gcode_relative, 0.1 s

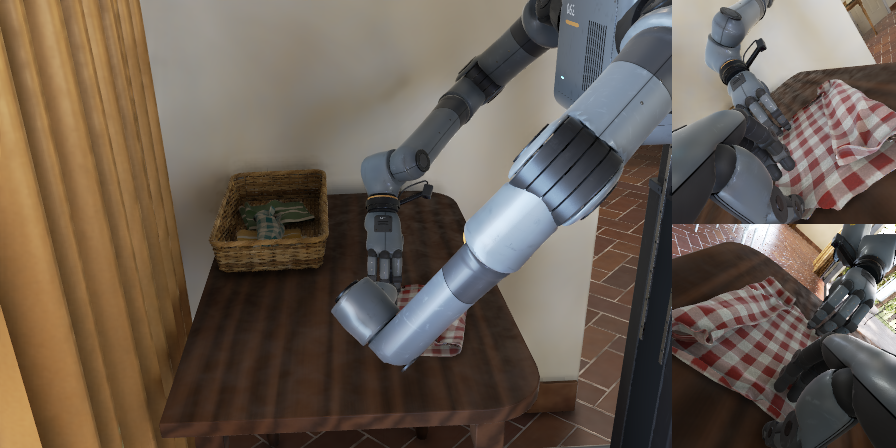R 423 -89 17, 1 1 -100, 12 99 1, 31, tips 17 23 124, 26 71 124, 6 71 124, -15 71 121. L 452 90 25, -6 -36 -93, 14 92 -37, 25, tips 17 -26 123, 25 -68 125, 6 -68 125, -14 -68 121. Base. Camera 538 1063 648, -1 -92 -40, -100 3 -4

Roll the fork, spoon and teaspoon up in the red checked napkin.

T1 G91 G1 X0.0 Y0.0 Z0.0 A0.0 B0.0 C0.0 S32.7
T2 G91 G1 X0.0 Y0.0 Z0.0 A0.0 B0.0 C0.0 S29.5
